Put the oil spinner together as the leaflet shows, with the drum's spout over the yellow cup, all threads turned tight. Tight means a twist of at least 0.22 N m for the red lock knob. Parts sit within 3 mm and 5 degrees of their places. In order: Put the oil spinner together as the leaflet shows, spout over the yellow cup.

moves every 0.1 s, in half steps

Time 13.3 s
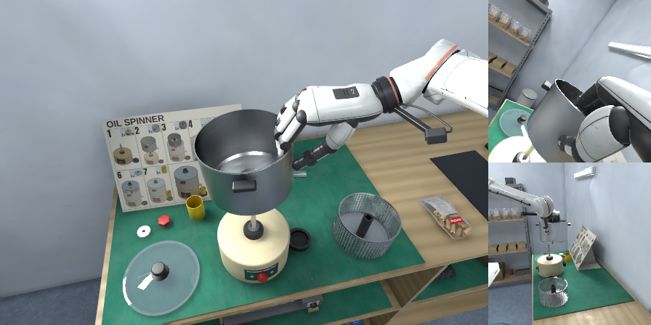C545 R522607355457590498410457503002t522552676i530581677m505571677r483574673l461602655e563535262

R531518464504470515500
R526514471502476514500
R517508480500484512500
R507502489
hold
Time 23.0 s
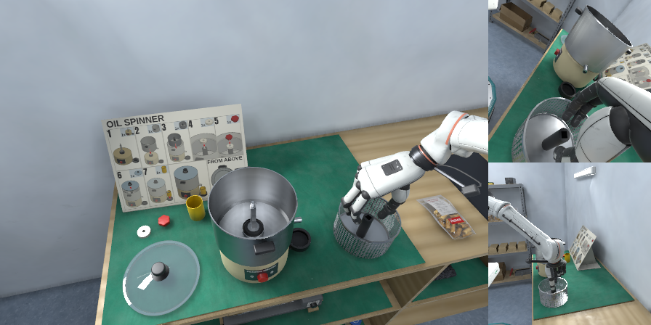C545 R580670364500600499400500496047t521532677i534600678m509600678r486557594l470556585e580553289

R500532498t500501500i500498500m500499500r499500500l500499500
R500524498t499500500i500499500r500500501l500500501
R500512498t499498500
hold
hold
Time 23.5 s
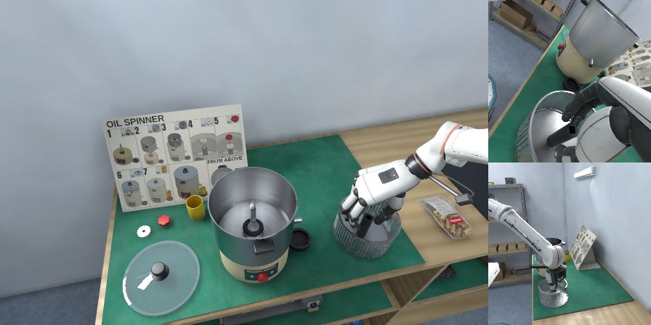C545 R580676364500600500400500496043t521534676i534599678m509599678r486557594l469556585e581555290

hold
Rt500502500i500497500m500497500
Rt500505500i500495500m500495500
Ri500495500m500495500
Rt500504500i500495500m500495500
Rt500503500i500495500m500495500
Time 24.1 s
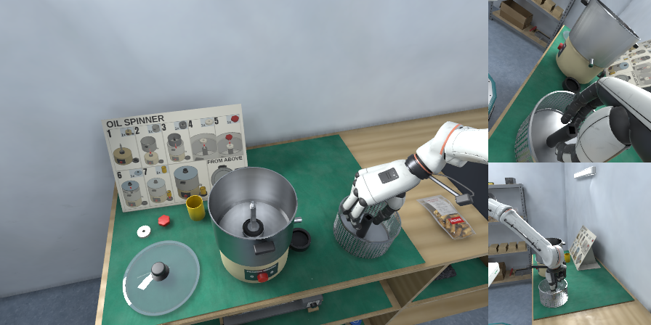C545 R580676364500600500400500496032t521539676i534593678m509593678r486557594l469556585e581555290

Rt500503500i500495500m500495500
Rt500504500i500495500m500495500
Rt500504500i500495500m500495500
Rt500499500i500495500m500495500
Ri500495500m500500499
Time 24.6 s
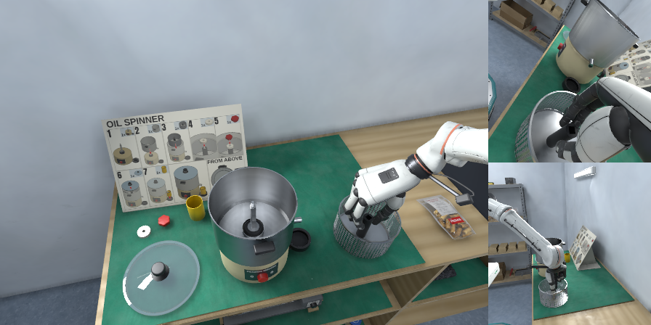C545 R580676364500600500400500496023t521542677i534585678m509586679r486557594l469556585e581555290

Rt500506499i500498499m500497498l501500499
Rt501516496i499495498m500494497r500500496l501500497
Rt502519495i498493497m499491497l501501496
Rt502516496i498492497r500500496l501501496
R498494498i498491497r500500496l501501496
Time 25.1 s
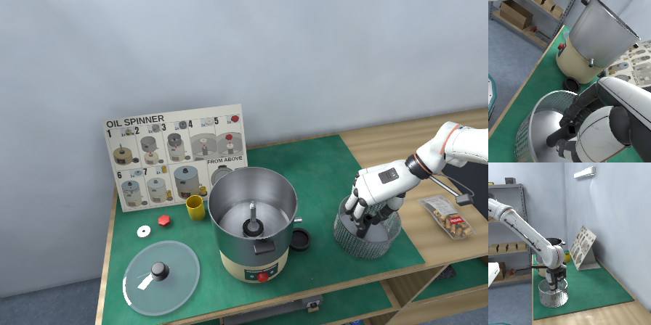C545 R580676364500600500400500496018t521544676i534584678m508583677r486557589l470557580e581555290

R498476498m500495498r500500496
R496454498t501517496i498490497m500494498r500501496l500501497
R486428496t501519494i498489496m500493497r500501496l500501497
R474412495500502500500t503519494i498486495r500501496l500501497
R464400495500504500500t504519494i497484494r499501496l500501497
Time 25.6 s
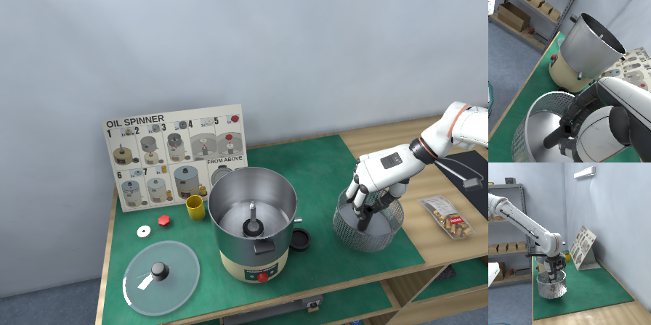C545 R576660364500600501400500497011t519549675i535586678m508577674r486558583l470558575e578549284

R458398495498506500500t505519494i496481494m500498500l500501497
R456398494498506500500t506519494r499502498
R456398494498506500500
R456398494500506502500
R456396494500504502500t507520494i497481493r500502499
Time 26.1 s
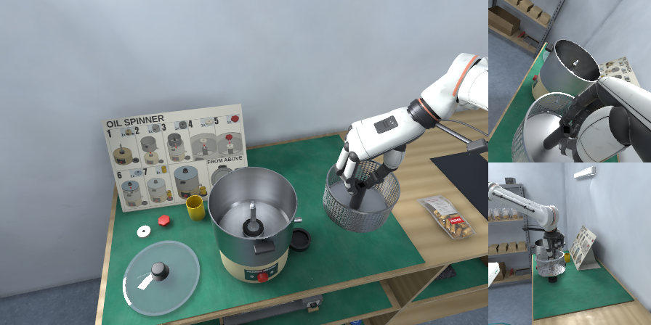C545 R564632363500600501400500503011t518549675i534586679m508576675r485560580l469559573e570540272

R455398492498504502500
R451402492498506502500
R439408490500506500500
R427418487500506500500t507520494i496480493m500500501
R413436483500506502500
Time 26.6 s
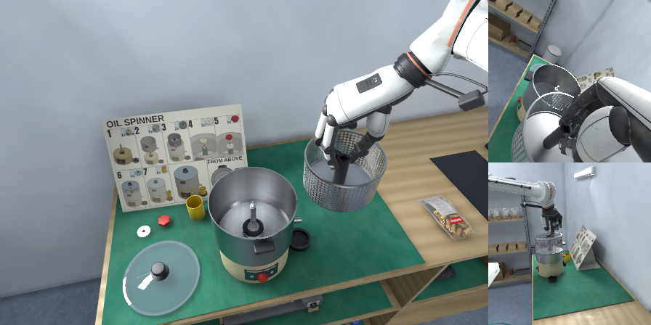C545 R547608361501600500400501508010t519549675i535585679m508576676r486561580l469559572e563535263

R406454480500506502500
R400470479500508502500
R396482479500510502500t508519494i495479492
R396498477502510502500
R396508477502512502500t509518494i495480492m500496497
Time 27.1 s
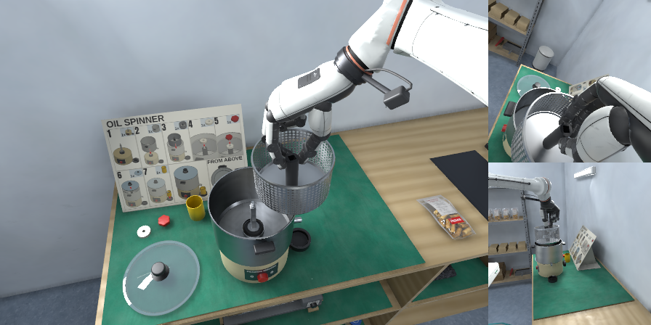C545 R519604356501600499401501516010t519549675i536586679m508576676r486561580l469559572e557532253

R406518478502514502500
R418524481501516504500
R439522486503514504500
R457518488504510502500t507520493i495479492m500501500
R481508494502504502500
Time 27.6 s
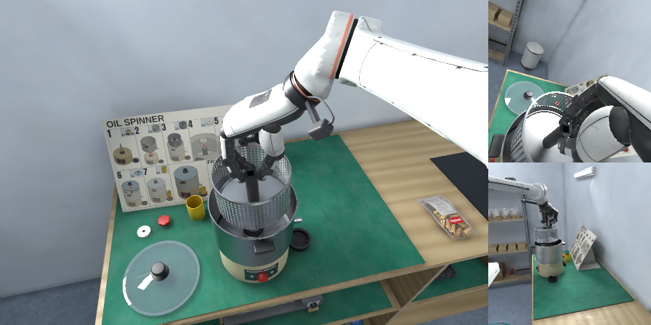C545 R500610352501600499404501528009t521549676i535586679m508573673r486561580l469559572e555531248

hold
hold
R504498499
hold
hold
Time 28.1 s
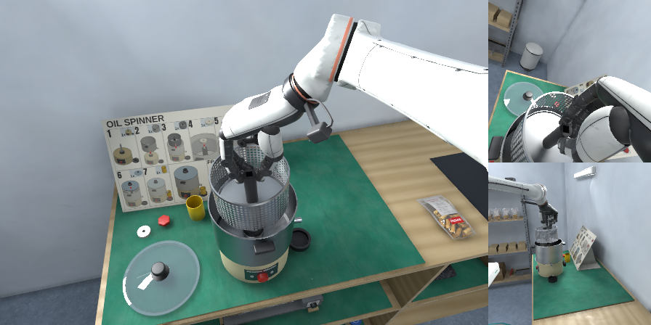C545 R500610352500600500404500528010t521549676i535586679m508574673r486561580l469559572e555531247

R504496499
Rt508520494m500500501
hold
hold
Rt508520494i495480493m500498499
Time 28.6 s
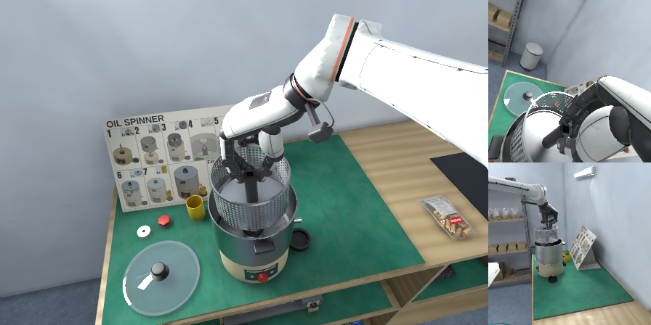C545 R500610352500600500404500528010t521548676i535586679m508574674r486561580l469559572e555531247

hold
R502500498500498500500
R504504501500492500500i497478492m500501500
R503506504500488500500i497479492m500500499
R503506504500486500500
